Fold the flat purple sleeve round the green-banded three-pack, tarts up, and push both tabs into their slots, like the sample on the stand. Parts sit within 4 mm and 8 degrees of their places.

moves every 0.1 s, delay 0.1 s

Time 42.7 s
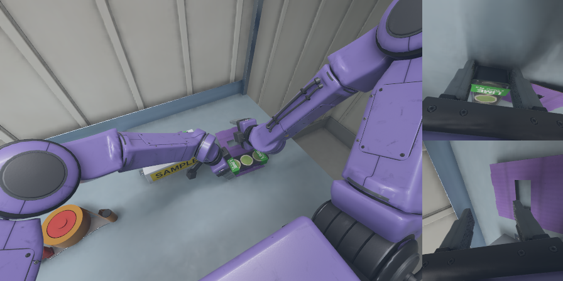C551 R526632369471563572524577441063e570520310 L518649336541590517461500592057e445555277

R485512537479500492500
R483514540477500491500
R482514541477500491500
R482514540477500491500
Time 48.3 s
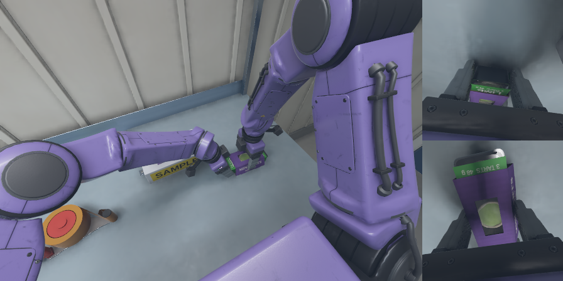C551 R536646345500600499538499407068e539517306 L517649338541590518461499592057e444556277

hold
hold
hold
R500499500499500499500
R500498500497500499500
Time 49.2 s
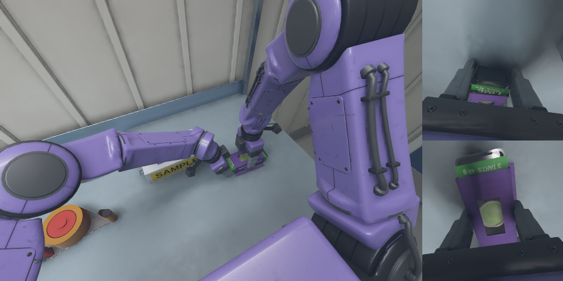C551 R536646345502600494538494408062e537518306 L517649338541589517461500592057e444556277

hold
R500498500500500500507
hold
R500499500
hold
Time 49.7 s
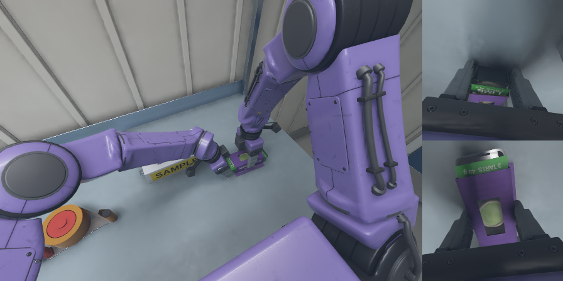C551 R536646345503600493538492408063e537519306 L517649338541589517461500592057e444556277

hold
R500500500503500502500
R500501500507500503500
R500504500507500503500
R500507500
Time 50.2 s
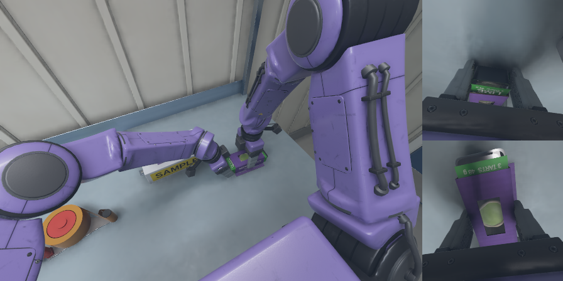C551 R536646345501600497538497407062e538518306 L518649338541590517462500592057e444556277

R500509500
R500511500
R500513500
R500513500 L500501501500500500500
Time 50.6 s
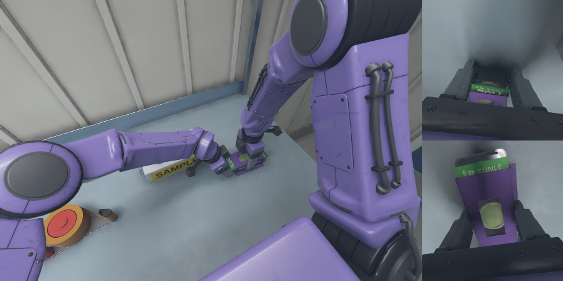C551 R536648346500600500538500408063e539518307 L517649338541590518461500592057e445556278

R500511500
hold
hold
L501501502e499503501
L502501502e498504501
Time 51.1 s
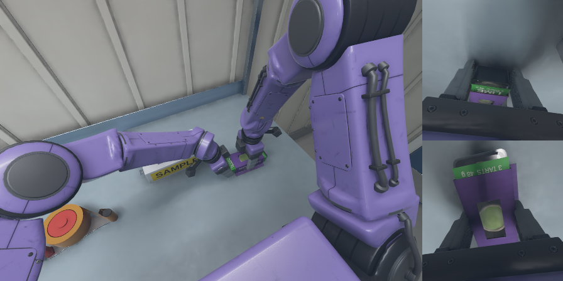C551 R536649346500600500538500408063e539519309 L517649338541590518461499592057e445556278

L503501502e497505501
L503501502e497505501
hold
hold
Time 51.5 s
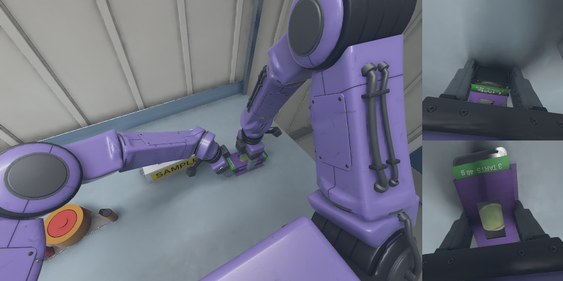C551 R536649346500600500538500408063e539519309 L518649338540590518461499592057e444558279

hold
R500503500500500500520 L501500501500500500523
R500495500 L500496500
R503475503e501486481 L497478497
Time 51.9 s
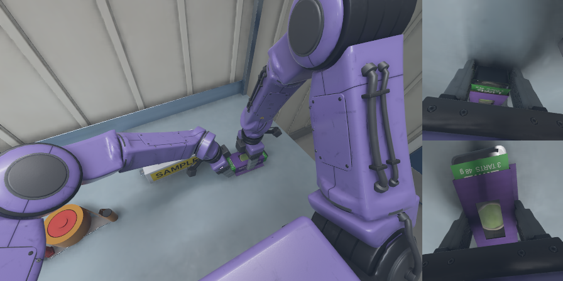C551 R536649346500600500538500408080e539519309 L518649339540590518461499592057e443558279

R507451503e504474464 L491456497
R509435502e508470454 L488439495500500500500
R510435502e510474455 L488437493
R508454502 L492455496
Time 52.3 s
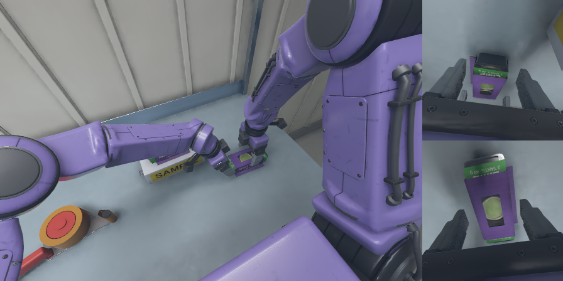C551 R537636346500600500538500408083e540512298 L516638337540590518461499592080e440550275

hold
R501495502
hold
hold
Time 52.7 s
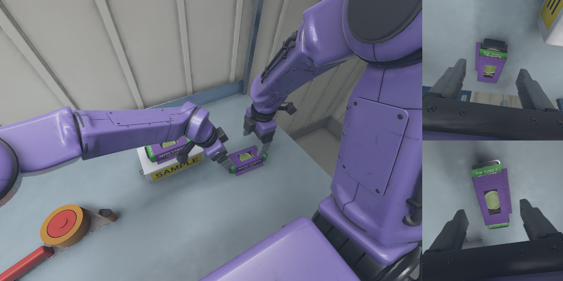C551 R539625347500600500538500408083e542508290 L514627336540590518461499592080e437544272

hold
hold
R500500499 L500500499
L500500499
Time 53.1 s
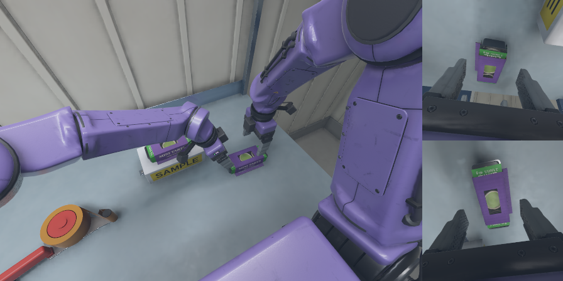C551 R539625347500600500538500408083e542508290 L514627336540590518461500592080e437544273

hold
hold
hold
hold
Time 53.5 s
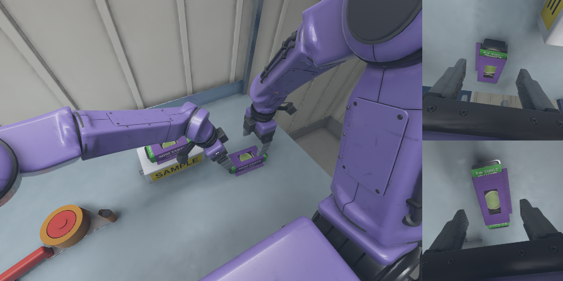C551 R539625347500600500538500408083e542508290 L514627336540590517461500592080e437544272

hold
hold
hold
hold
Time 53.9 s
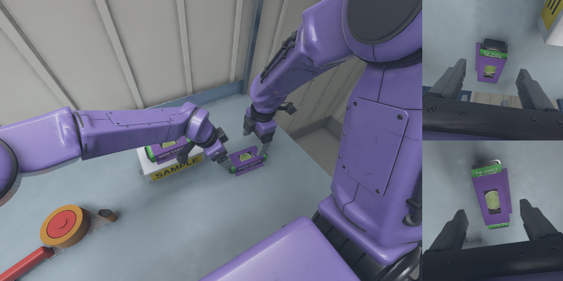C551 R539625347500600500538500408083e542508290 L514627336540590517461500592080e437544272

hold
hold
hold
hold
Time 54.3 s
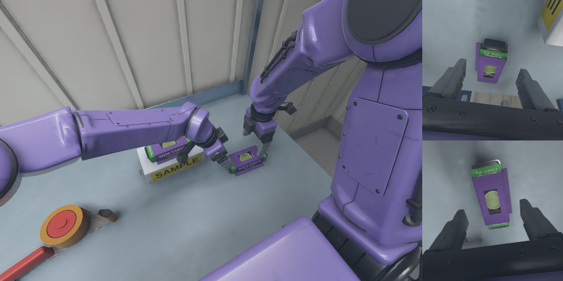C551 R539625347500600500538500408083e542508290 L514627336540590517461500592080e437544272

done
